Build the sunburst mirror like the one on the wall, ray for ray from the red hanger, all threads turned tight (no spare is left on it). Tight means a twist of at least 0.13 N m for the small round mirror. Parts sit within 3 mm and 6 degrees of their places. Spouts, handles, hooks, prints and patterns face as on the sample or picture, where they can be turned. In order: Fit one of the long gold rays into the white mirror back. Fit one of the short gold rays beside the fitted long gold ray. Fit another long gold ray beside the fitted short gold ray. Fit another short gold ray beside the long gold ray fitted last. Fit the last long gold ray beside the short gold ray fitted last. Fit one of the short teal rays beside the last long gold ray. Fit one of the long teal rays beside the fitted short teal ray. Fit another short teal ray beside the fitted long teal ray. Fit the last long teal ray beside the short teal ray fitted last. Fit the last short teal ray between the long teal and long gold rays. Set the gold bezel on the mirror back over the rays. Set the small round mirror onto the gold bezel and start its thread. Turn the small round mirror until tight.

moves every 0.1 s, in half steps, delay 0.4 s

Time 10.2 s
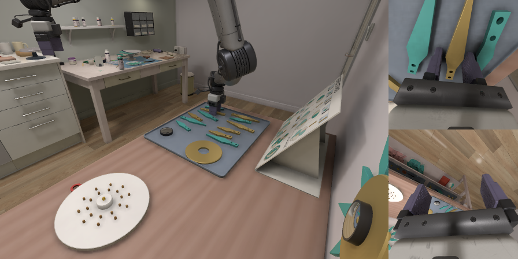C532 R353540456500600500476500597094e379475531 L526615478500600500550500586039e531534404

hold
hold
L500494500
L500484500
L496466497
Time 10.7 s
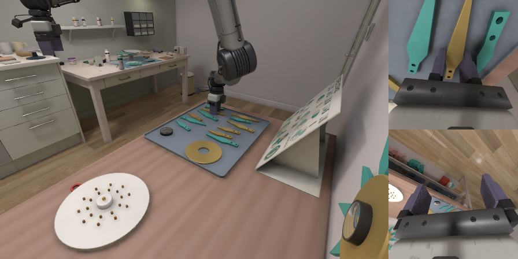C532 R353540456500600500476500597094e379475531 L527615478500600500550500586028e531534404

L487450496500502500500
L458450485
L427462473498502500500e470508464
L391480459498504500500e444514460
L368492451500506500500e431514456
L360498443500506500500e425512455
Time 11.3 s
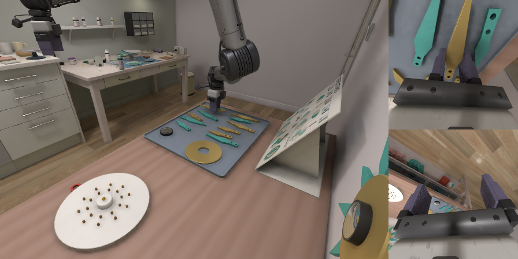C532 R353540456500600500476500597094e379475531 L525608477500600500551500586027e532533401

L363500438500506500500e423508454
L367500435500506500500e425500453
L374500430500506502500e427494451
L383502425500506502500
L390502418500506500500
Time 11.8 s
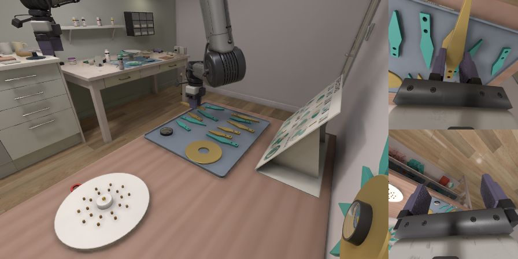C532 R353540456500600500476500597094e379475531 L496602466500600500554500584027e517536389

L400500412500506500500
L407500405500506500500
L416500396500506500500
L424500389500506500500
L435500383500504500500
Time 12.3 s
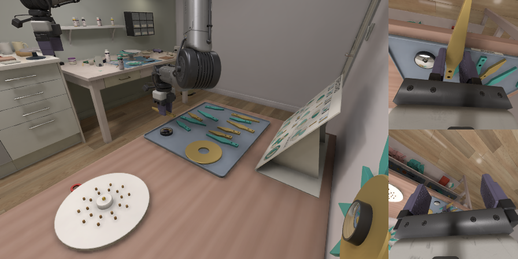C532 R353540456500600500476500597094e379475531 L462602446500600500559500581027e498534376

L442500376500504502500e477452433
L451500370500506502500
L457498363500506500500
L465500360500506500500
L470502355498506500500
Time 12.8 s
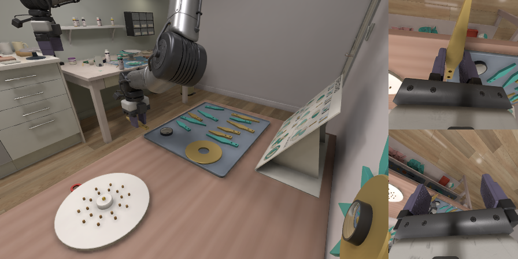C532 R353540456500600500476500597094e379475531 L440602417500600500563500577027e489525359

L477510352498506500500
L478518356500506500500
L485526378500504500500
L489528409500504500500
L495524448
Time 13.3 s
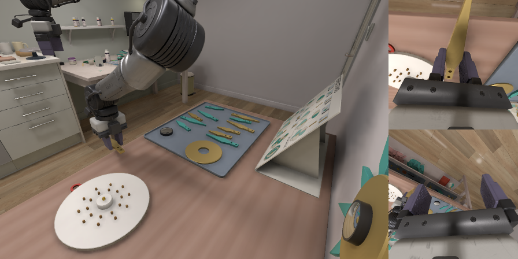C532 R353540456500600500476500597094e379475531 L429602379500600500568500573027e486511342

L497514479
L499506496
hold
hold
L500500500
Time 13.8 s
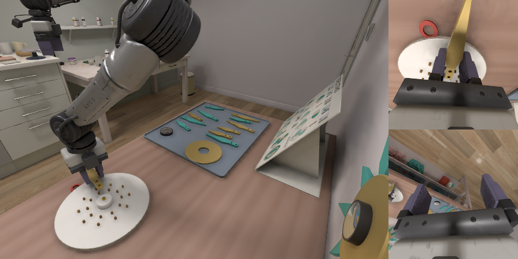C532 R353540456500600500476500597094e379475531 L425609350500600500571500571027e484507339

L498500500
L494502499
L494504499
L498508500
L500512498
L502514498
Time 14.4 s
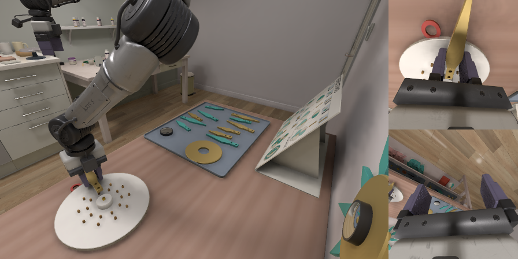C532 R353540456500600500476500597094e379475531 L424609349500600500571500571027e484507340

L500514500
L500510502
L500506500
L500504500
hold
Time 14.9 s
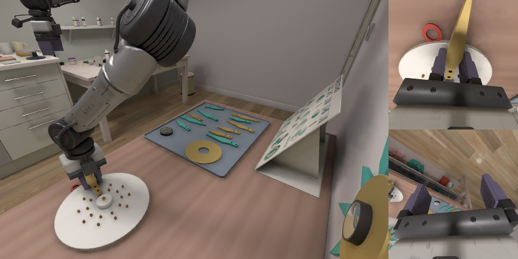C532 R353540456500600500476500597094e379475531 L424612349500600500571500571027e482509341

hold
L500500500
hold
hold
hold
L500500500500500500510
L500500500500500500507
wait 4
L500498500
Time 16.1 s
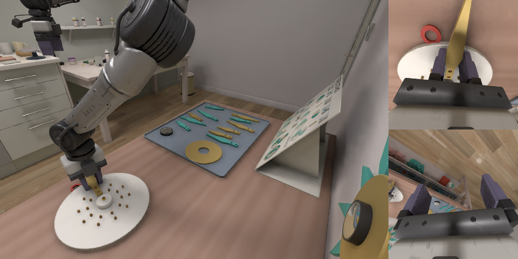C532 R353540456500600500476500597094e379475531 L424613349500600500571500571027e482510342

L500492500
L500482502
L499462506
L500452524
L500458557
L503474598500502500500
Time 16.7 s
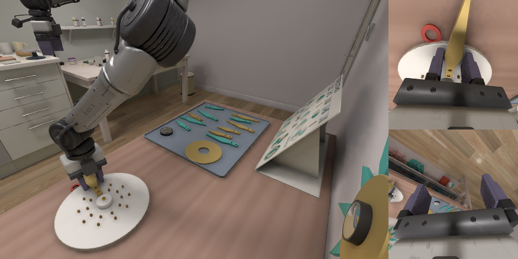C532 R353540456500600500476500597094e379475531 L424612349500600500571500571034e482509342

L506490631
L509500648500502500500
L514502653
L521500648500502500500
L530500641500504500500
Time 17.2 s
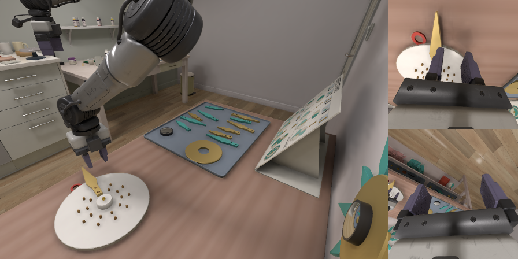C532 R353540456500600500476500597094e379475531 L424602365500600500571500570034e485506339

L540502635
L551502627502504500500e503540555
L562500620
L576500613500502500500
L587500606500502498500
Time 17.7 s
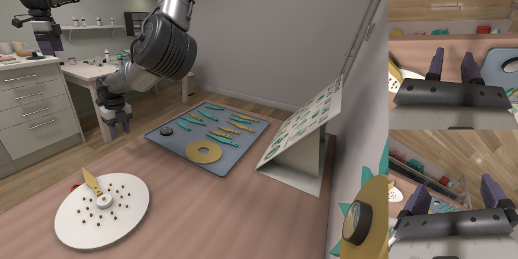C532 R353540456500600500476500597094e379475531 L430602405500600499573501568034e483519352

L597500598500504498500
L606502589
L619502585500502500500e555522548
L628504581500502500500
L631514575500504500500
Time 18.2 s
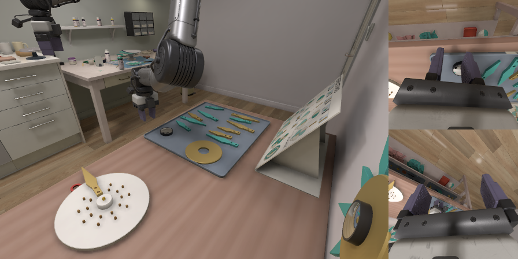C532 R353540456500600500476500597094e379475531 L450602437500600500575500567034e488530368

L627524566
L607530553500502500500
L575530537e533504534
L541520519
L513510506
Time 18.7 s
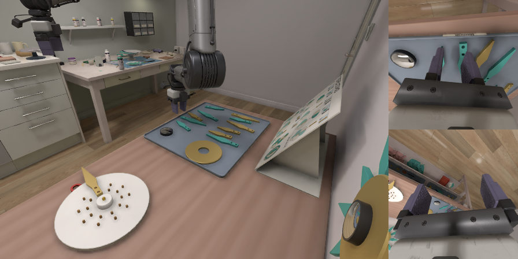C532 R353540456500600500476500597094e379475531 L484604459500600500576500565034e504536382

L504504501
hold
hold
hold
L498504500500502500500
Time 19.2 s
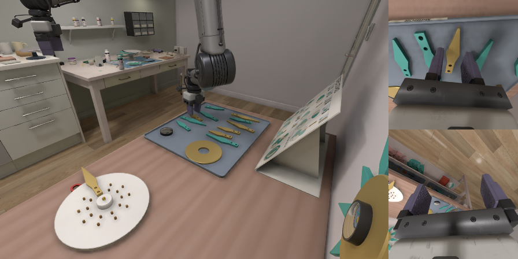C532 R353540456500600500476500597094e379475531 L498610466500600500577500564034e513537390

L496510501
L498516502500502500500
L500520502
L500518500
L500512500
L500506500
hold
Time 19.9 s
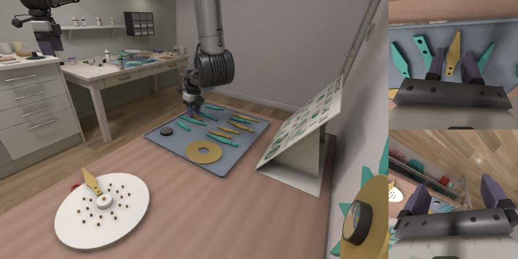C532 R353540456500600500476500597094e379475531 L498612466500600500577500563034e512537391

hold
L500500500500500500466
hold
hold
hold
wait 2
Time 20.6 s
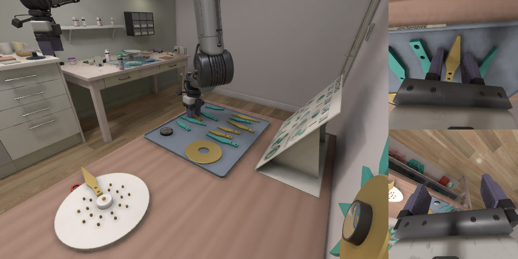C532 R353540456500600500476500597094e379475531 L498615466500600500578500563034e512538392

hold
hold
L500494500
L500484500
L498468500
L490454496
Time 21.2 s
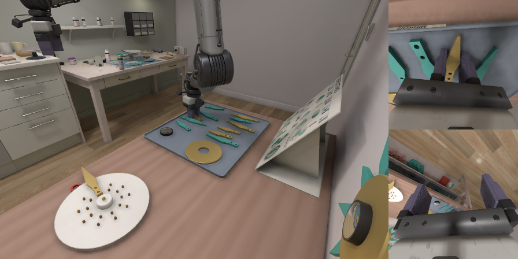C532 R353540456500600500476500597094e379475531 L498615466500600500578500563024e512538392

L469452482500504500500
L441458465500508500500e462496459
L408474448500512500500e439494451
L388492434500514500500e430488445
L381500425500514500500e427482443
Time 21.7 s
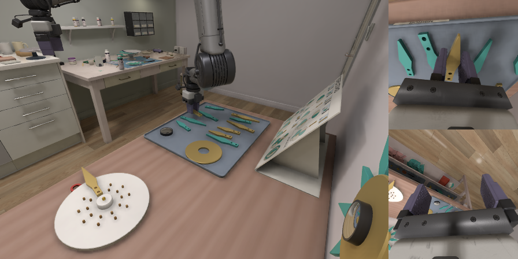C532 R353540456500600500476500597094e379475531 L496607466500600500578500563024e513537390

L384500419500514500500
L391500414500516500500
L402500408500516500500
L413500402500516500500
L424500398500514500500
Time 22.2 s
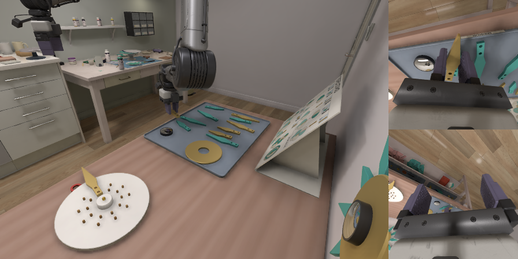C532 R353540456500600500476500597094e379475531 L469602449500600500585500553024e497534376

L436500390500514502500
L447500383500516502500
L461500376500516500500
L469500371500516500500
L481500365498516500500
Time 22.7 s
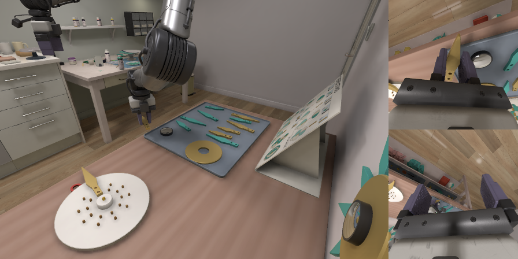C532 R353540456500600500476500597094e379475531 L445602422500600500592500540024e484525360

L489502362498514500500e508440443
L498510360500514500500
L501520364500514500500
L503528387500512500500
L504528417500510500500
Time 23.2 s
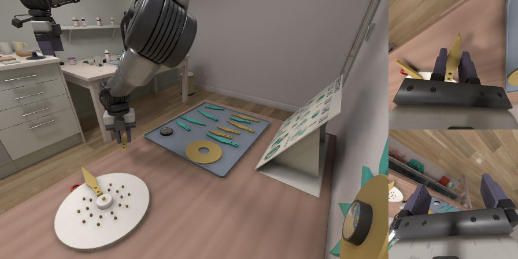C532 R353540456500600500476500597094e379475531 L436602387500600500597500525024e483510342

L502520452
L501512480
hold
L500502502500502500500
L500500500
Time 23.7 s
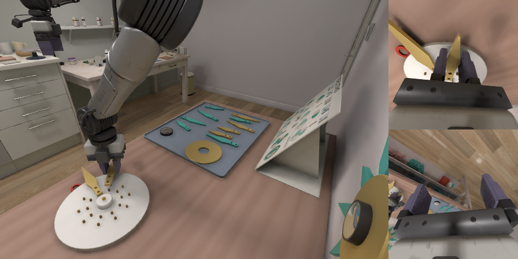C532 R353540456500600500476500597094e379475531 L436608357500600500599500515024e485500334

hold
hold
L501502504
L501504506
L501508506500502500500
L500512502
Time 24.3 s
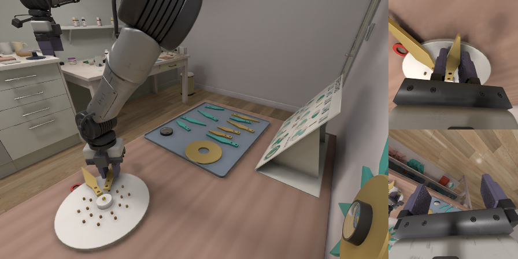C532 R353540456500600500476500597094e379475531 L436609355500600500599500514024e485501334

L500514500
L500514500
L500510500
L500506500
hold
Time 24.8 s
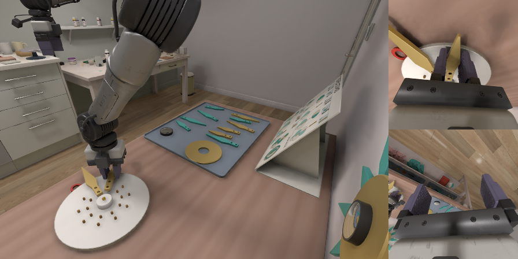C532 R353540456500600500476500597094e379475531 L436611356500600500599500513024e484502335

hold
L500500500500500500510
hold
hold
hold
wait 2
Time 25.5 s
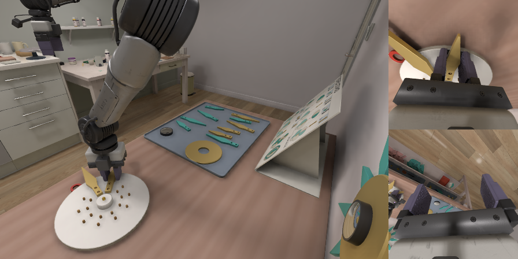C532 R353540456500600500476500597094e379475531 L436613356500600500599500513024e484503336

L500496500
L500490500
L502476500
L508458501500502500500
L530452503500510500500
L561462509500520500500
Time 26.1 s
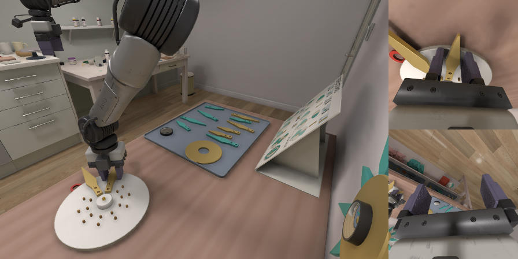C532 R353540456500600500476500597094e379475531 L436613357500600500599500513034e484503336

L599480517500534500500
L630492524500544500500
L645498529500550500500
L648502534500552500500
L645502541500554498500
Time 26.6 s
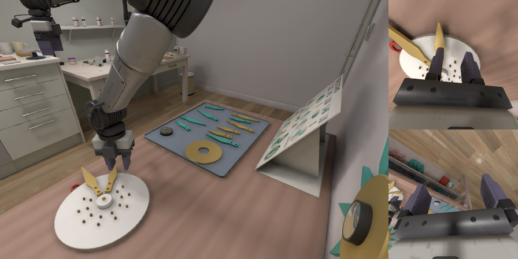C532 R353540456500600500476500597094e379475531 L446603358500600500600500502034e490496330

L639500544500554498500
L631500551500552500500
L626500558500552500500
L620502567500554500500e528522517
L611500574500554500500
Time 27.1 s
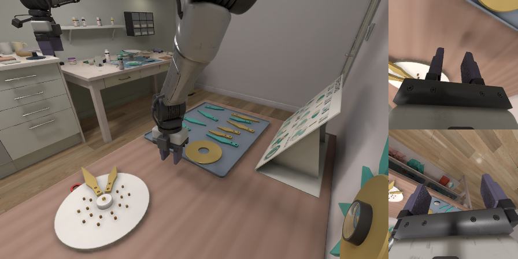C532 R353540456500600500476500597094e379475531 L485602367500600500589500454034e506489327

L603500583500552500500
L598500590500552500500
L591502599500554500500
L581502607500554500500
L573500618500552498500
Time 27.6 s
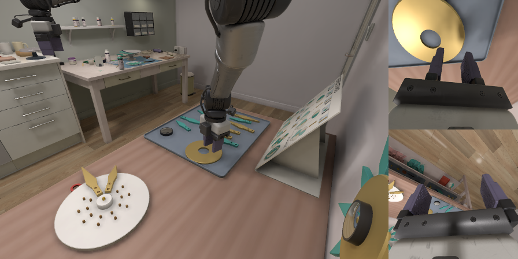C532 R353540456500600500476500597094e379475531 L518602385500600500555500417034e516493331

L568500623500552498500
L565500631500554500500
L558502636500554500500e512576610
L553506641500552498500e507572623
L548516644500552498500
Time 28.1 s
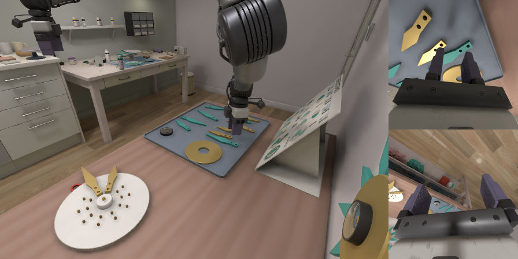C532 R353540456500600500476500597094e379475531 L541602414500600500508500400034e523510346

L542524631500546500500
L532530607500536500500
L519528568500524500500
L508518534500512498500
L505508509500504498500
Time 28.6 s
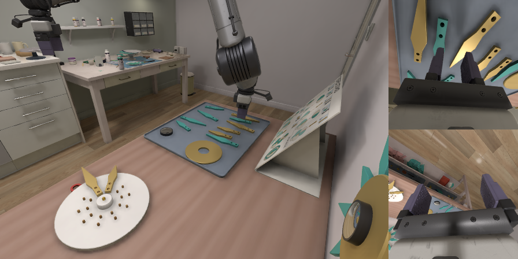C532 R353540456500600500476500597094e379475531 L556605453500600500459500409034e527529378

L502504500
hold
hold
hold
L500502500
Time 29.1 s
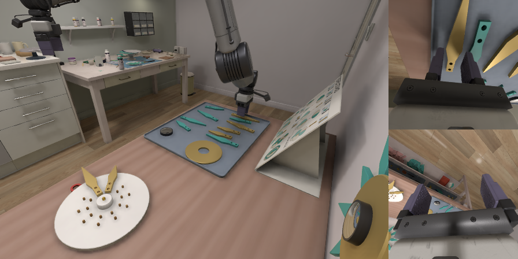C532 R353540456500600500476500597094e379475531 L560610466500600500445500417034e528534397

L500504500500502500500
L500510500
L500514498
L500516500
L500514500
L500512500
hold
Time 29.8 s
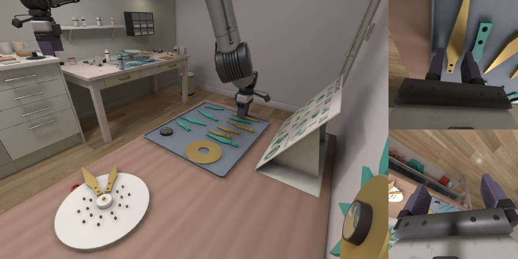C532 R353540456500600500476500597094e379475531 L560611466500600500444500417034e528534397

L500502500
L500500500500500500466
hold
L500500500
hold
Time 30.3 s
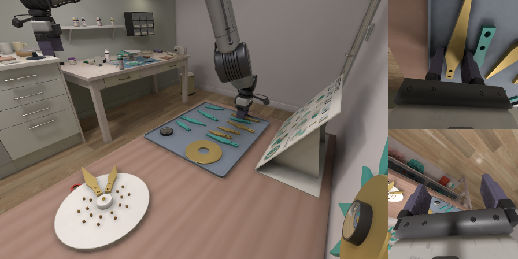C532 R353540456500600500476500597094e379475531 L560615466500600500444500417034e528535399

hold
hold
hold
hold
L500494500
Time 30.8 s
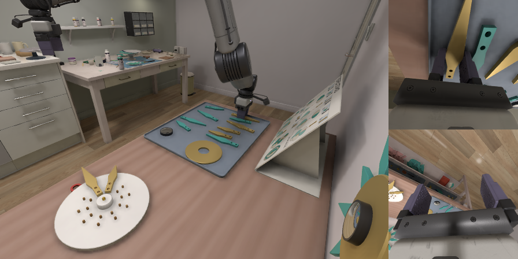C532 R353540456500600500476500597094e379475531 L560615466500600500444500417028e528535399

L500486498
L499468496
L498452489500496500500
L492450462500490500500
L486460431500482500500
L476478392500472500500
L468492369500464502500e483458377
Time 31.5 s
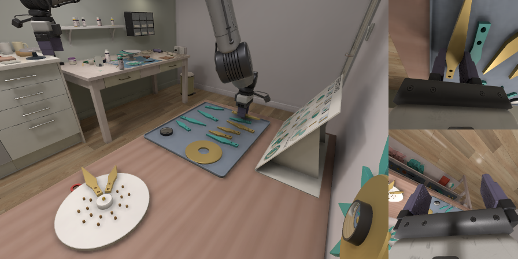C532 R353540456500600500476500597094e379475531 L560609465500600500444500417027e528534397

L462500357500462502500
L459500361500460500500
L454500364500460500500
L450500368500460500500
L442500376500462500500
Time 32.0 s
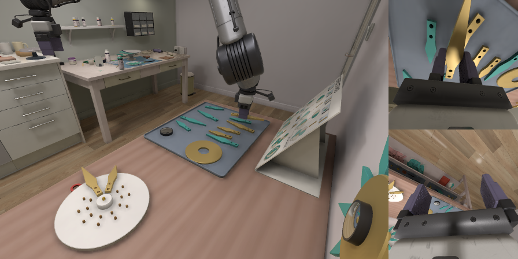C532 R353540456500600500476500597094e379475531 L554602439500600500466500406027e526527372

L435500383500462500500
L427502392500460500500
L420502399500460502500
L411500405498462502500
L403500412498462500500
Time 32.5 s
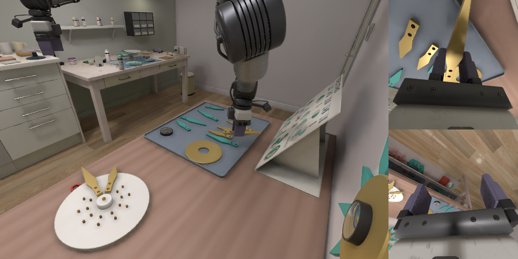C532 R353540456500600500476500597094e379475531 L540602403500600500503500400027e521508343

L396500421500460500500
L389500428500460500500
L381500437500462500500e457476480
L374500444500462500500
L367500449500460500500
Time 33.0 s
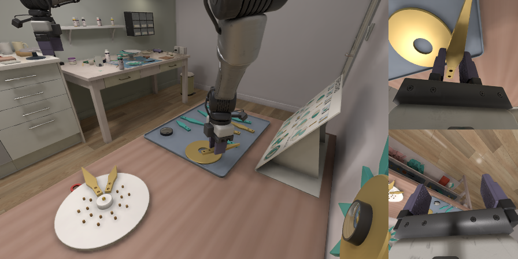C532 R353540456500600500476500597094e379475531 L516602377500600500540500408027e515491330

L364502454500460500500
L361510460500462500500
L364518462500464500500
L387526470500470500500
L416528479500476500500
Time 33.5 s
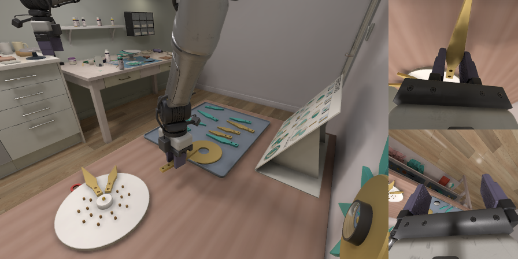C532 R353540456500600500476500597094e379475531 L482602361500600500571500430027e504485325

L453522490500486500500
L481512495500494500500
hold
hold
hold
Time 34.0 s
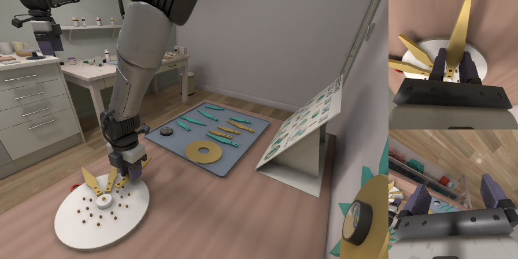C532 R353540456500600500476500597094e379475531 L451608353500600500588500453027e488492328

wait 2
L502502502
L504504503500502500500
L502508502
L502512500
L500514500
L500514500
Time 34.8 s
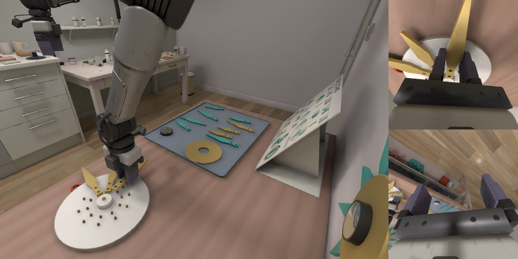C532 R353540456500600500476500597094e379475531 L450609352500600500589500454027e487493329

L500510500
L500506500
hold
hold
L500502500500500500510
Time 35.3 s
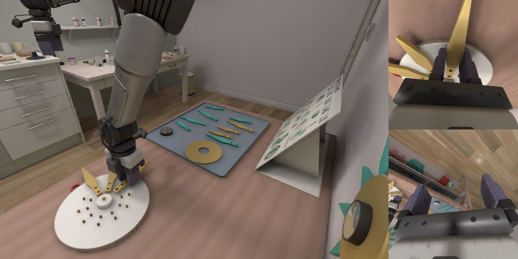C532 R353540456500600500476500597094e379475531 L450612352500600500588500453027e486495331

L502502500500500500509
hold
hold
hold
hold
L498496500
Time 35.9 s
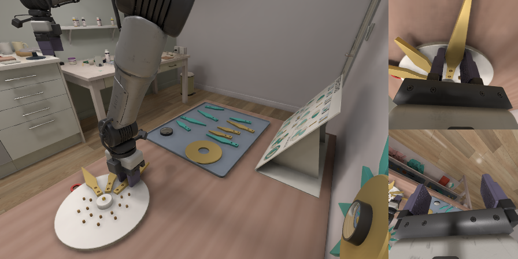C532 R353540456500600500476500597094e379475531 L451613353500600500588500453035e485496331

L498488500
L502476498
L508460499500498500500
L526454504500490500500
L557462512500482500500
L594478520500470500500
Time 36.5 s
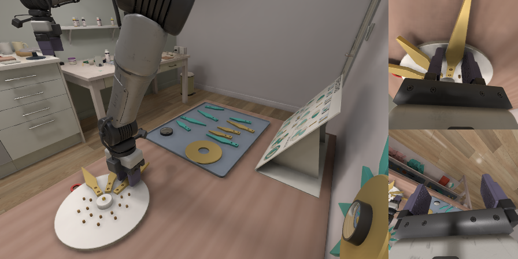C532 R353540456500600500476500597094e379475531 L450611352500600500588500453036e486495331

L623492527500460500500
L636500536500454500500
L639500544500450500500
L631500553500448500500
L622500560500450500500
